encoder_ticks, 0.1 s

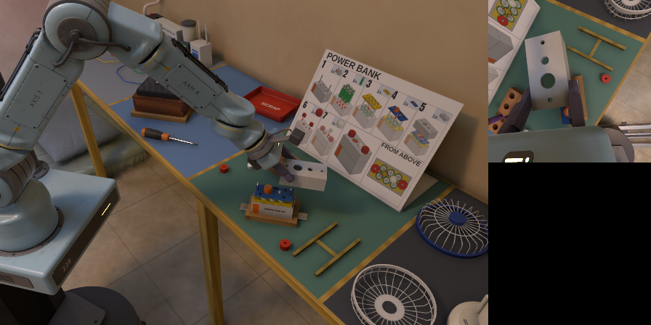R joints -13 34 11 106 -98 21 -82, 652 184 146, 67 3 -74, 4 -100 0, 54. Torso joints 500. Base. Camera 706 -486 725, -18 76 -63, 97 23 0
1903,2434,2179,3252,937,2283,1115,54,500,0,0,2048

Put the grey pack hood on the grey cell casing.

1942,2410,2215,3319,746,2260,1266,50,500,0,0,2048
